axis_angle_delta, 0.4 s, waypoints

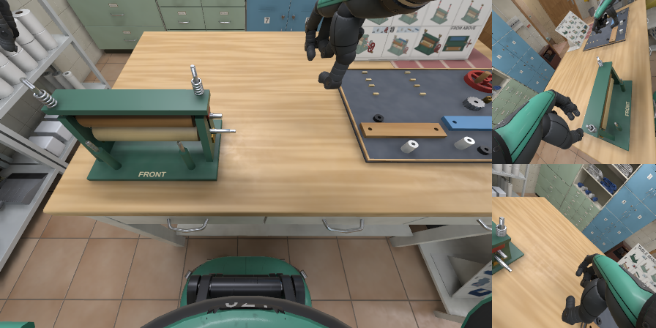R 459 -113 197, 4 3 -100, 98 17 4, 26, tips 16 18 107, 16 75 108, 6 44 74, -10 40 66, -22 39 60. L 433 337 254, -4 -3 -100, -70 72 1, 23, tips 15 -28 125, 23 -66 126, 6 -65 125, -10 -41 66, -22 -39 60. Base. Head 0 46. Camera 180 0 379, 50 0 -87, 0 -100 0

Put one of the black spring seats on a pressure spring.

right position: 0.0 -9.8 -2.8; rotation: -0.04 0.02 -1.00 17.8; gripper: 2.2; thumb: 0.0 0.4 -0.1; index: 0.0 -0.5 -0.1; middle: 0.0 0.0 -0.1; ring: 0.0 0.0 0.0; little: 0.0 0.0 0.0
left position: 0.0 0.0 -0.1; rotation: 0.93 -0.35 0.08 0.4; gripper: 2.2; thumb: 0.0 0.0 0.0; index: 0.0 -0.1 0.0; middle: 0.0 0.2 0.0; ring: 0.0 0.0 0.0; little: 0.0 0.0 0.0
base: 0.0 0.0 0.0
